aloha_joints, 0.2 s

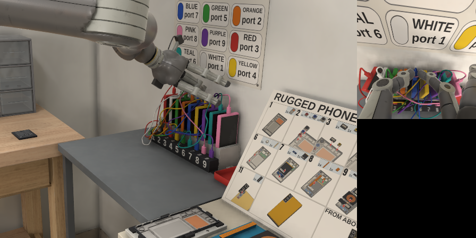R joints 64 94 77 106 44 -74 14, 784 -182 209, 78 -31 -54, -34 -94 5, 6, tips 0 -16 175, 30 124 158, 0 13 177, -30 124 157. Torso joints 913. Base. Camera -263 -810 473, 80 53 -29, 56 -83 4
[1.122, 1.646, 1.341, 1.855, 0.769, -1.297, 0.236, 0.04, 0.000, -0.016, 0.175, 0.030, 0.124, 0.158, 0.000, 0.013, 0.177, -0.030, 0.124, 0.157, 0.913, 0.000, 0.000, 0.000]

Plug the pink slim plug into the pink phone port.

[1.117, 1.661, 1.338, 1.836, 0.751, -1.282, 0.228, 0.06, 0.000, -0.018, 0.176, 0.030, 0.124, 0.157, 0.000, 0.015, 0.178, -0.030, 0.124, 0.157, 0.914, 0.000, 0.000, 0.000]
